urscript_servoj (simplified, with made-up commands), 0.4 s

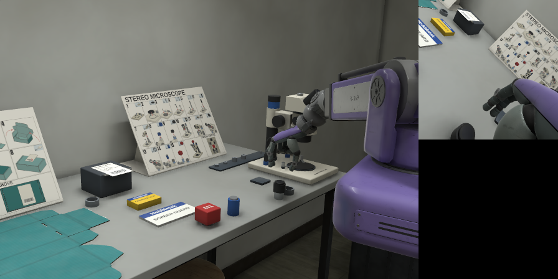R joints 52 78 40 35 -57 -65, 476 -387 109, 2 1 -100, 100 -2 2, 50, tips 15 15 122, 24 80 123, 6 80 123, -8 31 78, -18 32 70. Torso joints 700. Base. Camera -58 901 530, 51 -82 -24, -85 -53 3
servoj([0.9112, 1.3548, 0.040, 0.6108, -0.9984, -1.1327])
rq_move(117)
set_thumb([0.015, 0.015, 0.122])
set_index([0.024, 0.080, 0.123])
set_middle([0.006, 0.080, 0.123])
set_ring([-0.008, 0.031, 0.078])
set_little([-0.018, 0.032, 0.070])
set_torso([0.700])
set_base([0.000, 0.000, 0.0000])

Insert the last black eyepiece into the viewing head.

servoj([0.8998, 1.3106, 0.045, 0.6099, -0.9698, -1.1637])
rq_move(116)
set_ring([-0.009, 0.031, 0.077])
set_little([-0.018, 0.032, 0.071])
